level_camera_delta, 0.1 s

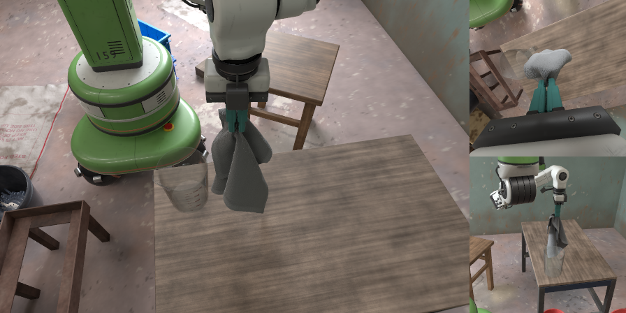R 3 404 356, 0 100 0, 100 0 1, 7. Camera 723, 0 82 57, 100 0 0

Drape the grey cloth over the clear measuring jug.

R457496508500500501499
